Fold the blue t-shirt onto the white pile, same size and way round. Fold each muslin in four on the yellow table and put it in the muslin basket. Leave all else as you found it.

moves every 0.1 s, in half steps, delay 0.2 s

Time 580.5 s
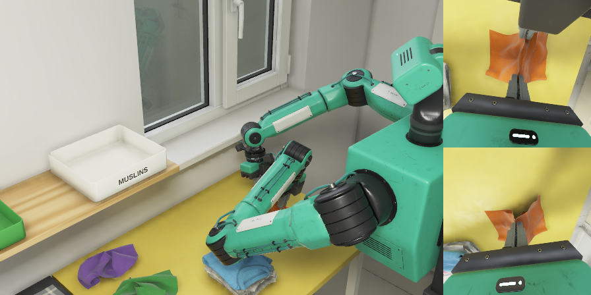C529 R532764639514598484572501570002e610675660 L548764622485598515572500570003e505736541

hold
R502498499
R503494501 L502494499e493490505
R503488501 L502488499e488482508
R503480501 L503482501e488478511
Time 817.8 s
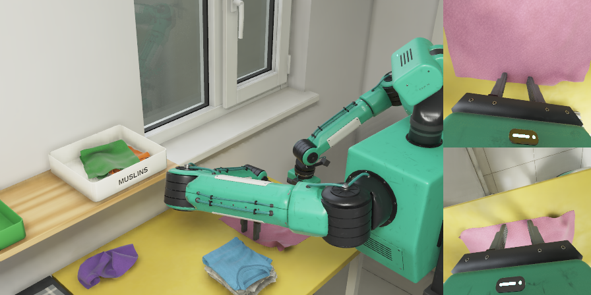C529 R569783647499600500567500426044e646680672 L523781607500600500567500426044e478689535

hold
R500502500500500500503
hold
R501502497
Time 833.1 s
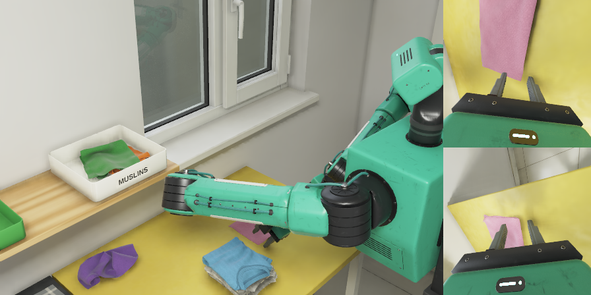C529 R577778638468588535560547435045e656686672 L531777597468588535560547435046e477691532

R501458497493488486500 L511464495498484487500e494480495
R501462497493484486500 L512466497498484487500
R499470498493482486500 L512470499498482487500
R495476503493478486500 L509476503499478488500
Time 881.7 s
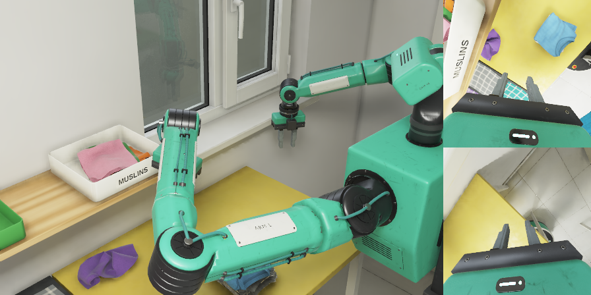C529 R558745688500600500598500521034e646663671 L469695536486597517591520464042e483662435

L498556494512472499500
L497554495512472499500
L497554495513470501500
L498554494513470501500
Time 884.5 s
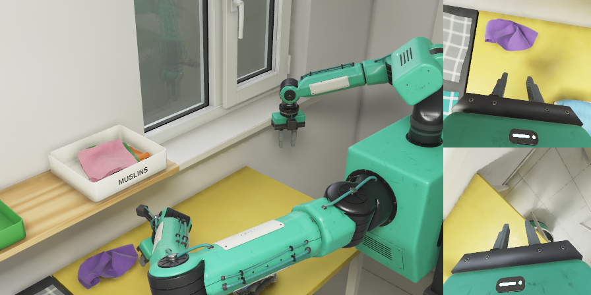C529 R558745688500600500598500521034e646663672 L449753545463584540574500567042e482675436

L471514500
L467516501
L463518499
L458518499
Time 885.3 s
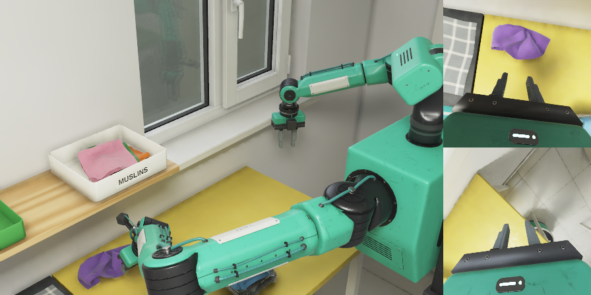C529 R558745688500600500598500521034e646663672 L435760545464584540574500567042e478675441

L455516505498500501500
L457514505497500499500
L460512506
L463510506
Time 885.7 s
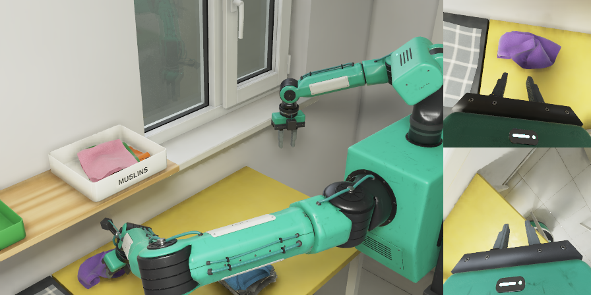C529 R558745688500600500598500521034e646663672 L424765546464584540574500567042e475675447

L467508505
L473506504
L482502502
L491500501
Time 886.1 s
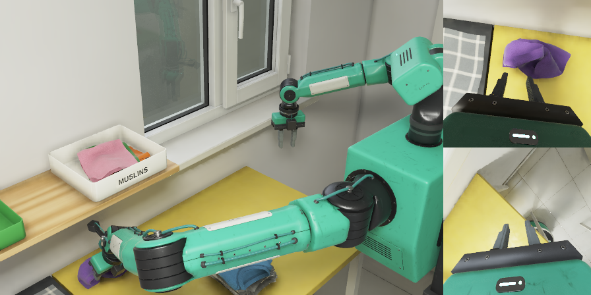C529 R558745688500600500598500521034e646663672 L415768548464585540574500567042e473676453

hold
hold
hold
hold
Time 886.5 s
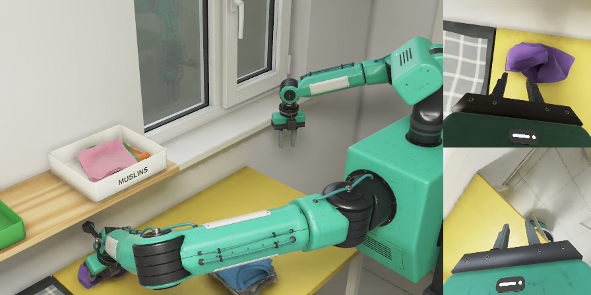C529 R558745688500600500598500521034e646663672 L412769548464585540574500567042e472676455

Le501516502
Le504528492
Le504532492
L503496501e504530495
Le503532498
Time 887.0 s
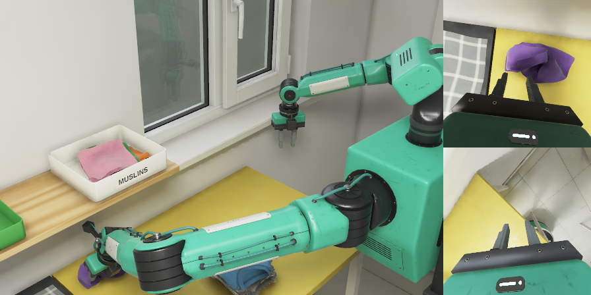C529 R558745688500600500598500521034e646663672 L412769548464585539574500567042e473679454

Le505534497
L503498501500500500500e505532497
Le505528497
L503498501e504530499
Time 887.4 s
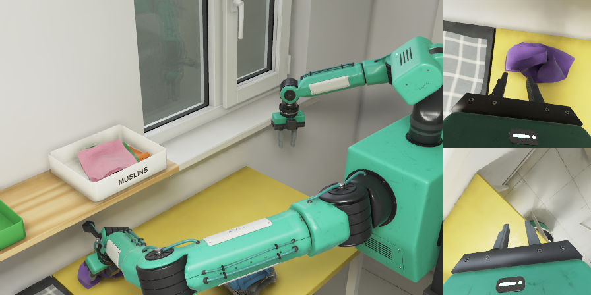C529 R558745688500600500598500521034e646663672 L412769548464585539574500567042e474685451

Le506532498
Le506534501
Le507534500
Le507532500
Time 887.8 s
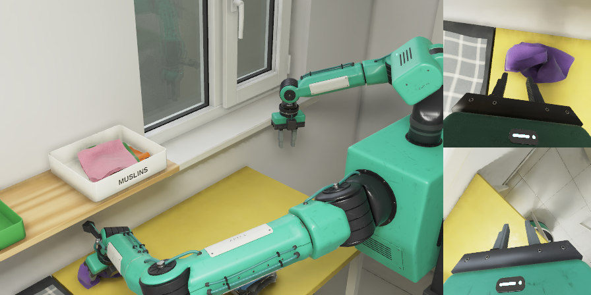C529 R558745688500600500598500521034e646663672 L412769548464585539574500567042e476691450

Le508536502
Le508538504
Le509540503
Le511542505
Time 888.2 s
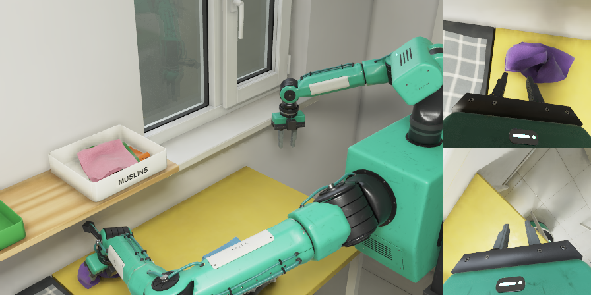C529 R558745688500600500598500521034e646663672 L412769548464585539574500567042e478698448

Le512542506
hold
L503498501
hold
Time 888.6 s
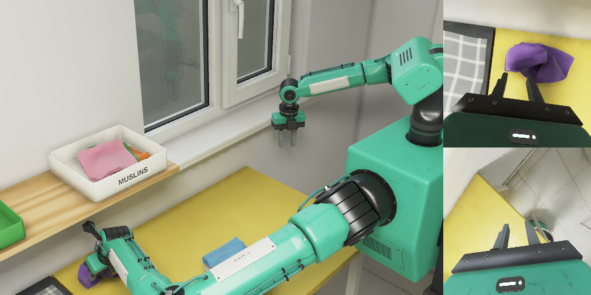C529 R558745688500600500598500521034e646663672 L412769548464585539574500567042e481706448

hold
L511496502
L522496504501500502500
L529498507502500503500
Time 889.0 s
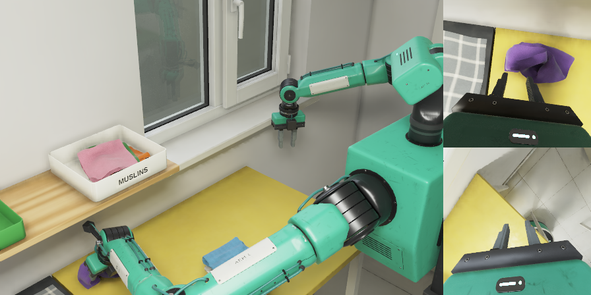C529 R558745688500600500598500521034e646663672 L413769548464585539574500567042e481707448

L534498511504500502500
L539498514504500502500
L540496516503500505500
L540496523503502505500
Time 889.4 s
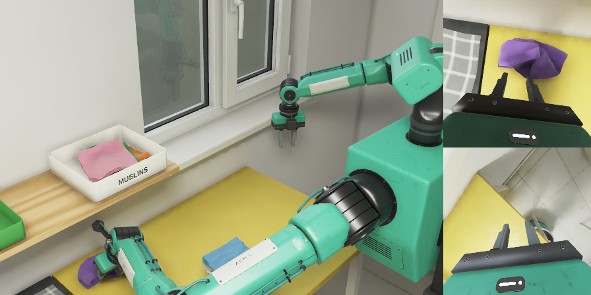C529 R558745688500600500598500521034e646663672 L419769550463583541574500567042e482706446

L539498529503502505500
L540500538502504503500
L541500545499506503500
L537502547498506504500
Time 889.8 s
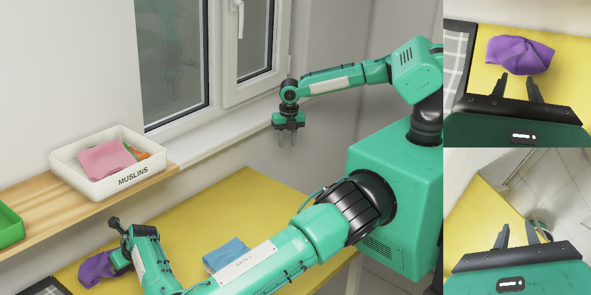C529 R558745688500600500598500521034e646663672 L427769556460581543575501567042e482708446

L534504549496506505500
L528504548495506503500
L522502546497506502500
L511502541497506502500
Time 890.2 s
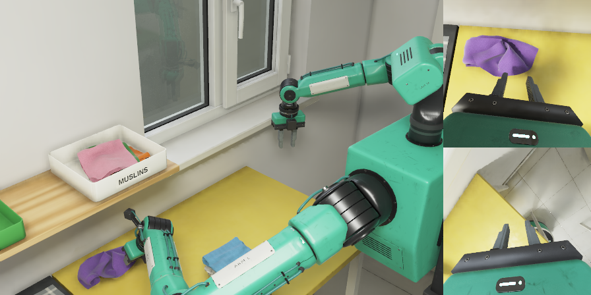C529 R558745688500600500598500521034e646663672 L435770566460581543578505563042e482714452

L502502538497506502500
L496502539497506502500
L490502538496506501500
L486500536496504501500
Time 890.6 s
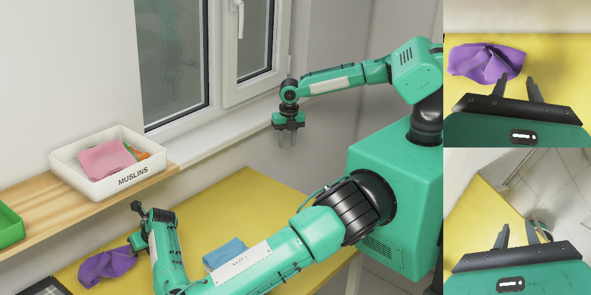C529 R558745688500600500598500521034e646663672 L436771575461582543580507559042e481719461

L484500533496504501500
L486500526
L488498518498502501500
L494498509
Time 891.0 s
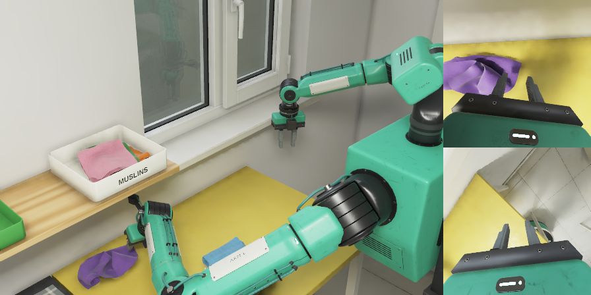C529 R558745688500600500598500521034e646663672 L433772583463583541582509556042e480722470

hold
L502498499
hold
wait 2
L500498500
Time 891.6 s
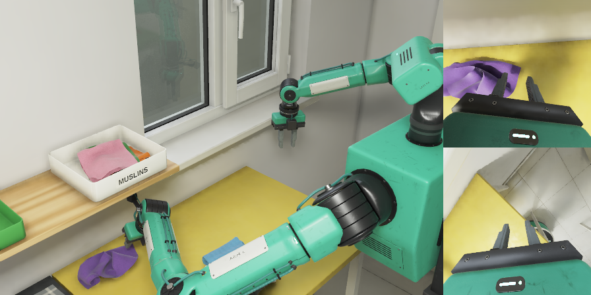C529 R558745688500600500598500521034e646663672 L431772585463583541583510555042e479722473

hold
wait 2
L500498500499500498500
L498500501499502496500
L497502502500502493500
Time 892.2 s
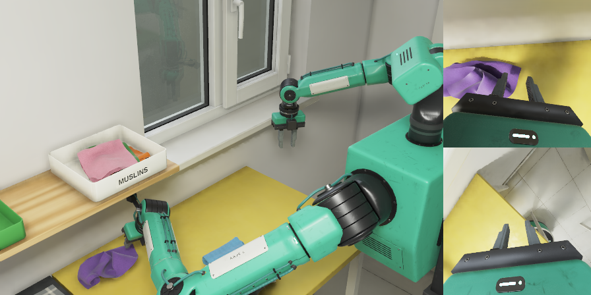C529 R558745688500600500598500521034e646663672 L431772585463583541583510555042e479723474

L495504503499502491500
L493508505498504489500
L492510506498504489500
L492510506496502491500
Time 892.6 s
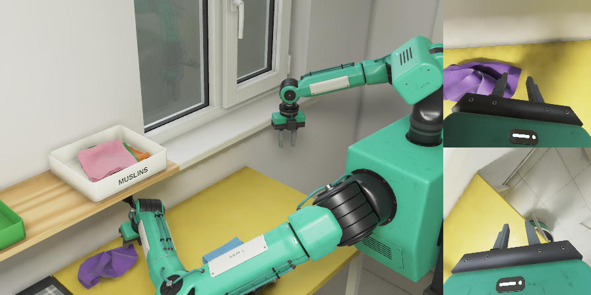C529 R558745688500600500598500521034e646663672 L430773586469586541584505554042e479722475

L493510507497502492500
L493512507499502496500
L492512506
L493512505
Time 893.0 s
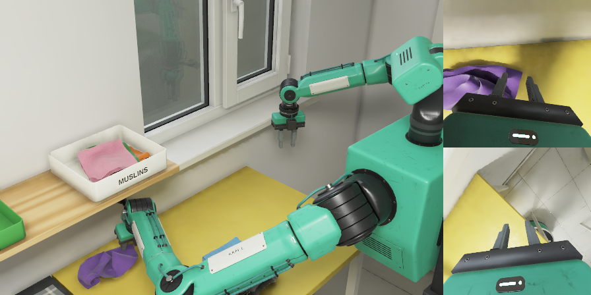C529 R558745688500600500598500521034e646663672 L428777588476588540585500552042e479723480

L495508503
L498504501
hold
hold
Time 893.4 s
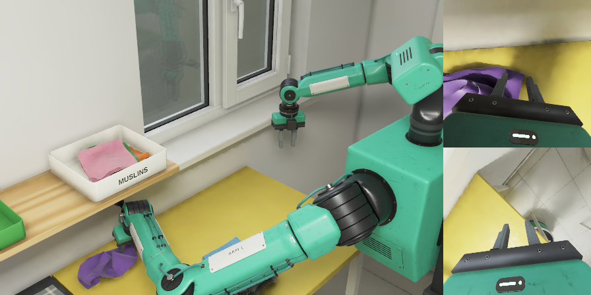C529 R558745688500600500598500521034e646663672 L426779589476588540586500552042e479724482

L502496499
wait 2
L502502499
L502506499
hold
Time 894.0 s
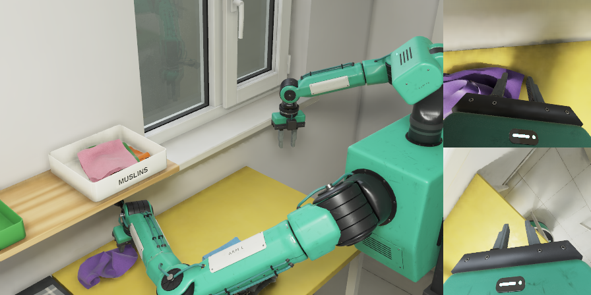C529 R558745688500600500598500521034e646663672 L426779589476588540586500552042e479724483

hold
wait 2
L502498499500500500497
L502498499500500500508
L502498499500500500497
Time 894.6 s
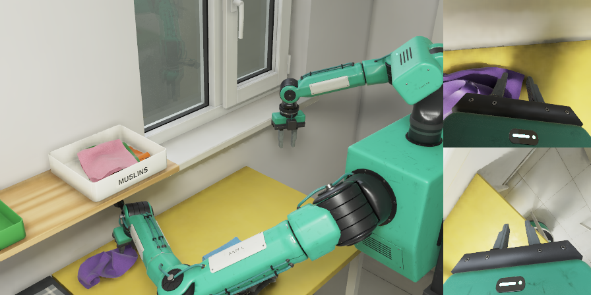C529 R558745688500600500598500521034e646663672 L426780589476588540586500552042e479724483

hold
L502498499500500500497
hold
L502498499500500500497
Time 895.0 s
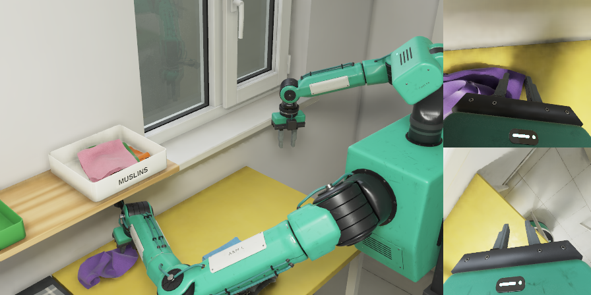C529 R558745688500600500598500521034e646663672 L426780589476588540586500552032e479724483

hold
L503498501500500500497
hold
L502498499500500500497
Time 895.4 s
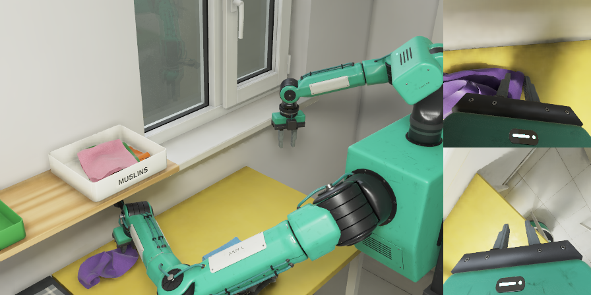C529 R558745688500600500598500521034e646663672 L426780589476588540586500552026e479724483

L502498499
L502498499500500500497
hold
L502498499500500500497
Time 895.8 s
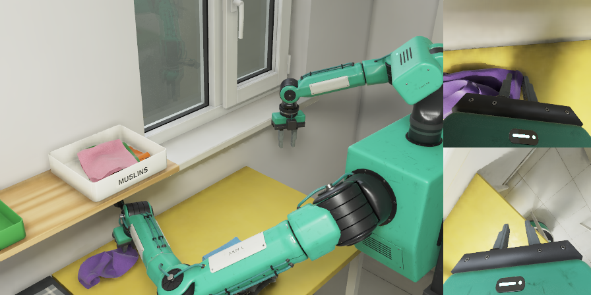C529 R558745688500600500598500521034e646663672 L426780589476588540586500552020e479724483

hold
L502498499500500500497
hold
L502498499500500500497
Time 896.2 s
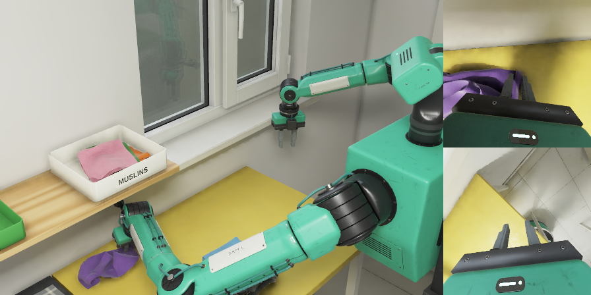C529 R558745688500600500598500521034e646663672 L426780589476588540586500552014e479724483

hold
L502498499501500502497
hold
L502498499500500500497
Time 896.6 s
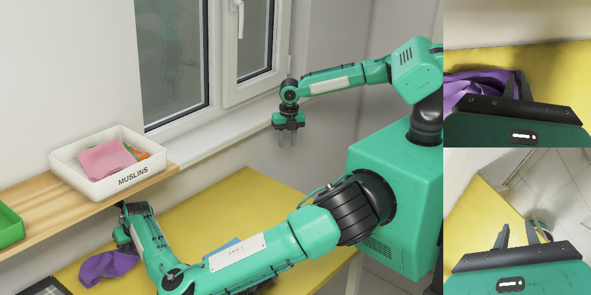C529 R558745688500600500598500521034e646663672 L426780589476588540586500552007e479724483

hold
hold
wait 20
L515496504
L527492511503500501500
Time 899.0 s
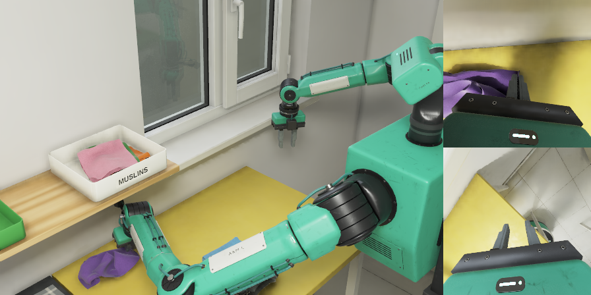C529 R558745688500600500598500521034e646663672 L426780589476588540586500552002e479724483

L533490513504500502500
L535490512504500502500e500502500
L538492513504500502500
L539490514504500502500
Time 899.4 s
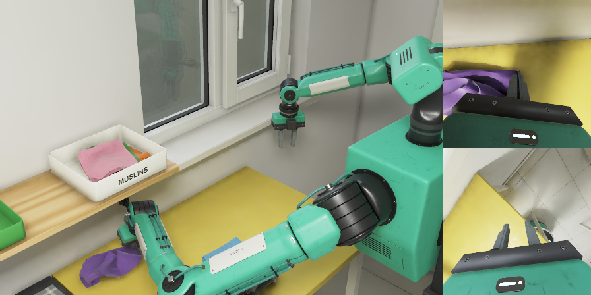C529 R558745688500600500598500521034e646663672 L430779591475588541586500552002e480725482

L543492517
L546490517503500501500
L549490518
L550492517500502500500
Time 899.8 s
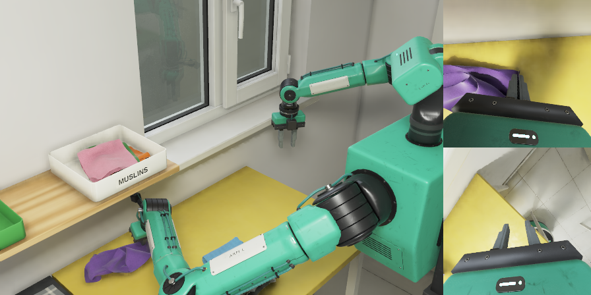C529 R558745688500600500598500521034e646663672 L439778594474586543585500552002e480726481

L551494518
L554494519
L556492522
L556490522499502498500
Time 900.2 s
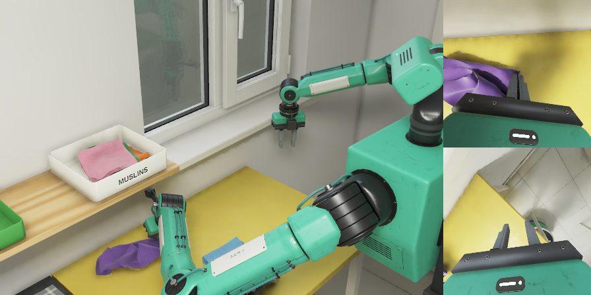C529 R558745688500600500598500521034e646663672 L449776598474586544586500551002e481728482

L555490523
L557490526e503506532
L555488528497500499500
L553482531494502499500
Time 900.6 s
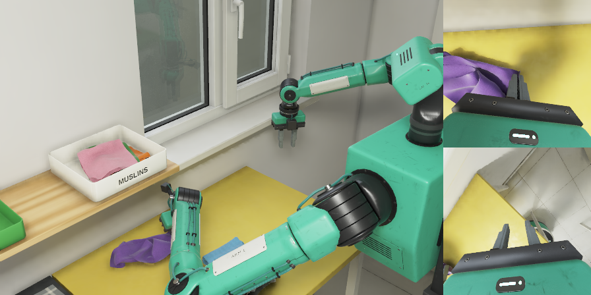C529 R558745688500600500598500521034e646663672 L461775603475586544586500551002e483731486

L553478531493502497500
L553474531492502496500
L551470533492502496500
L551466535492502496500
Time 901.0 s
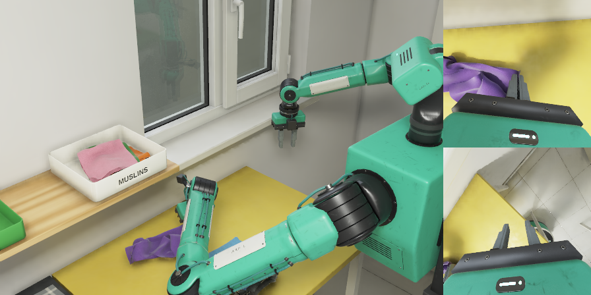C529 R558745688500600500598500521034e646663672 L473772610476588541587500550002e484732495

L553464534491502494500
L551460535491502494500
L548458535492502496500
L545458534492502496500
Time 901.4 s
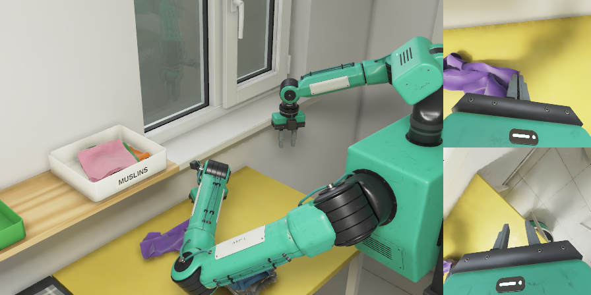C529 R558745688500600500598500521034e646663672 L484765618480591535587500548002e485731507

L543458534492502496500
L540456533492502496500e509474562
L537454533492500496500
L534452532492500496500
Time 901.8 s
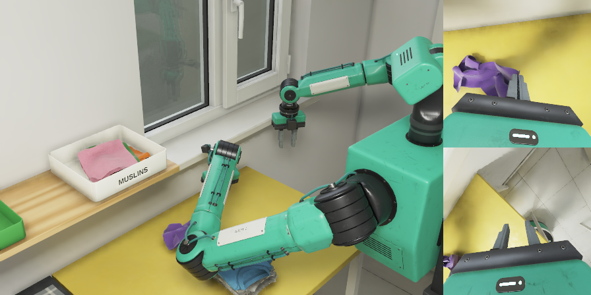C529 R559745688500600500598500521034e646663672 L494756626484594530588500547002e487728521

L536450531492502496500
L533446531493502497500
L532446529492502496500
L532446529492502496500
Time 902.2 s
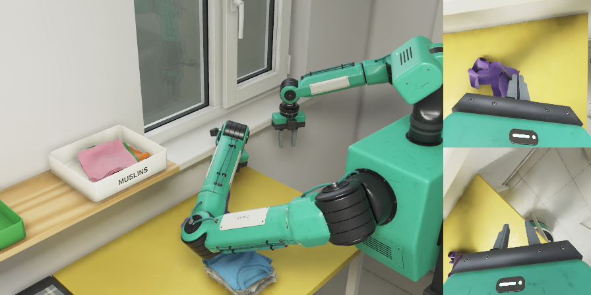C529 R559745688500600500598500521034e646663672 L502746633487596524589500546002e490722534

L531446527492500496500e513454554
L528446527493500497500e502434549
L525446526493502497500e498424543
L526448523492502496500e506432540
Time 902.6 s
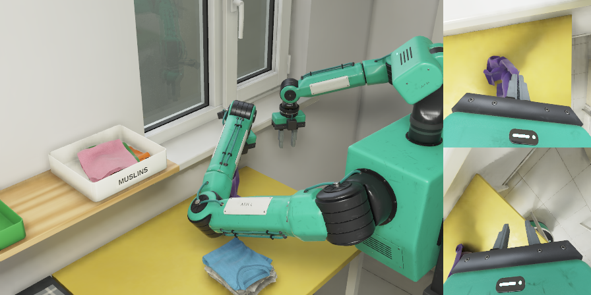C529 R559745688500600500598500521034e646663672 L510735640491598518589500545002e493714546

L525448522492502496500e509432538
L523450523495502496500e512438535
L520450522495500496500e515440533
L520452522495500496500e518438534
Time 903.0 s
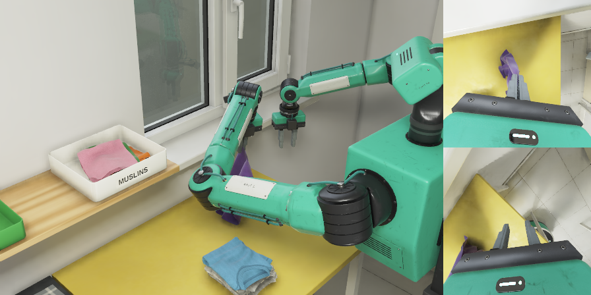C529 R559745688500600500598500521034e647663672 L515724646494599512590500544002e494698555

L519454521496502498500e522448531
L518454519494502499500e526450531
L515456519493502497500e526446528
L512458518495502496500e528450530
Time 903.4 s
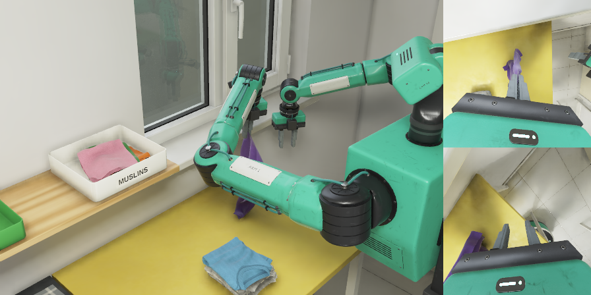C529 R559745688500600500598500521034e646663672 L520713652496600508590500543002e497686562

Re494502499 L511458516e531462527
L511460516496500498500e534472525
L512462514496502498500
L511466512496502498500
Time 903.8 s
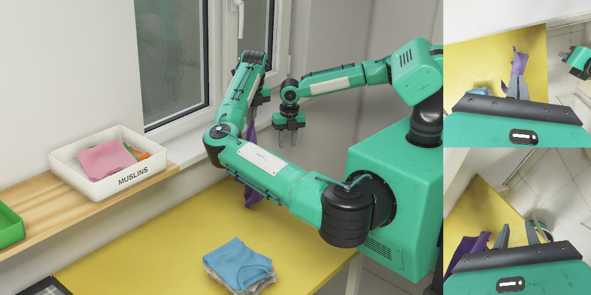C529 R559745688500600500598500521034e647663671 L523704657498600504591500542002e503675567

L509468513
L508472509497500499500
L504482502
hold
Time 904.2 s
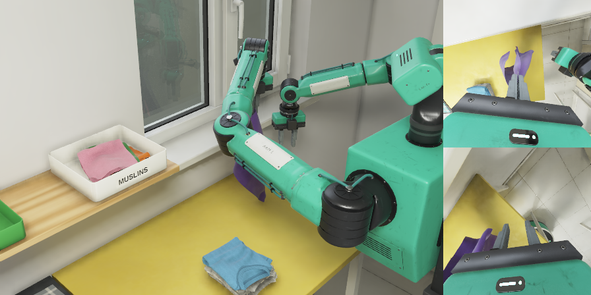C529 R559745688500600500598500521034e646663671 L526697661500600501591500541002e510669572

hold
hold
hold
L499498496
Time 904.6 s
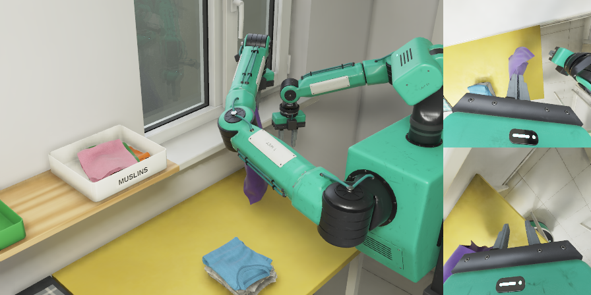C529 R559745688500600500598500521034e646663671 L526695661500600500591500541002e512668573

L498498494
hold
hold
hold
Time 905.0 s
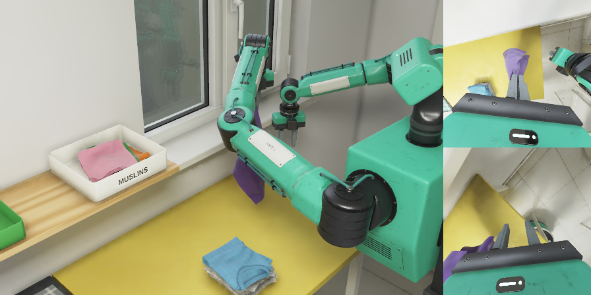C529 R559745688500600500598500521034e646663671 L526695661500600500591500541002e511668573

hold
hold
hold
hold
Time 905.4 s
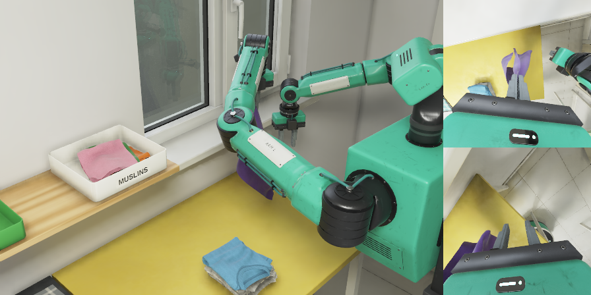C529 R559745688500600500598500521034e646663671 L526695661500600500591500541002e511668573

hold
hold
hold
hold
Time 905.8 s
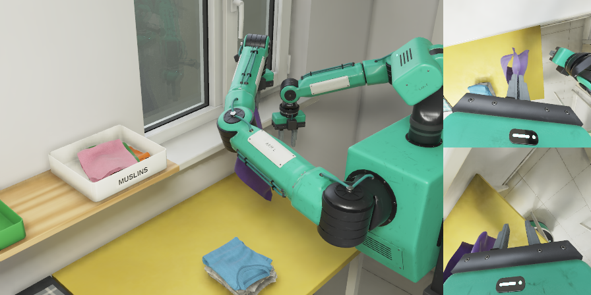C529 R559745688500600500598500521034e646663671 L526695661500600500591500541002e511668573

hold
hold
hold
hold
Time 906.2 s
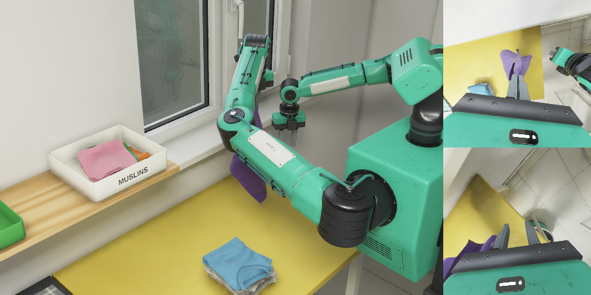C529 R559745688500600500598500521034e646663671 L526695661500600500591500541002e511668573

hold
hold
hold
hold
